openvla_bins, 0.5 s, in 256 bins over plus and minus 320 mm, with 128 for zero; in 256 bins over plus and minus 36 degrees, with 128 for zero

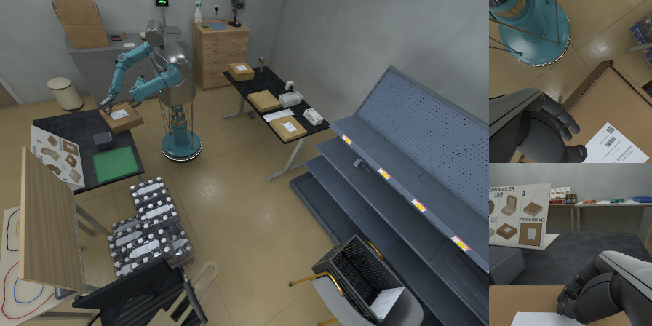R -1169 -426 1711, 20 95 23, -88 28 -39, 0, tips 15 40 125, 21 51 126, 4 45 122. L -1006 -516 1764, -76 63 -12, -17 -38 -91, 18, tips 15 -30 124, 21 -63 126, 4 -63 125. Base. Camera 2104, 16 -60 -78

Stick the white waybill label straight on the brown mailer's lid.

128 128 128 128 128 128 0 128 128 128 128 128 128 128 128 128 130 126 130 129 126 126 56 128 129 128 128 127 128 128 127 128 128 128 128
